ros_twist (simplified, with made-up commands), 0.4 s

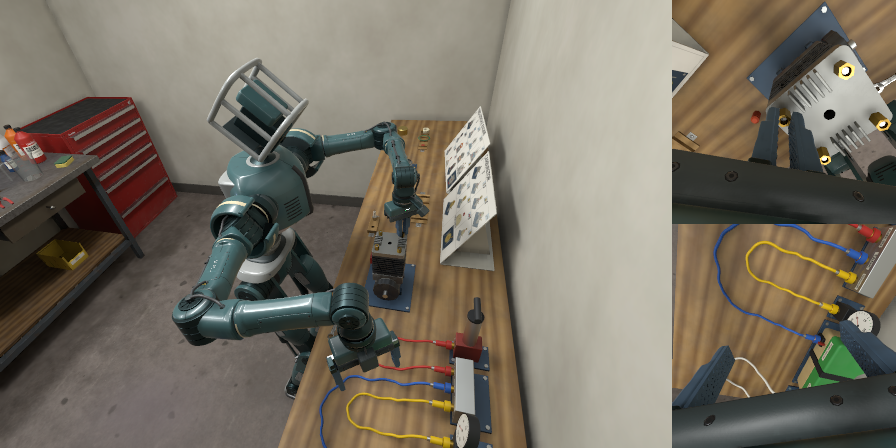R 453 -484 309, 12 -1 -99, 82 57 9, 110. L 450 47 233, 0 0 -100, -80 -59 0, 12. Base. Camera 548 -825 992, -27 73 -63, 96 28 -9

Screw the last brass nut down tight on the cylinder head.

right_twist: {linear: {x: 0.000, y: 0.000, z: 0.000}, angular: {x: 0.00, y: 0.00, z: 0.00}}
right_gripper: {position: 0.110}
left_twist: {linear: {x: -0.001, y: -0.002, z: 0.002}, angular: {x: 0.00, y: 0.00, z: 0.00}}
left_gripper: {position: 0.027}
cmd_vel: {linear: {x: 0.000, y: 0.000}, angular: {z: 0.000}}
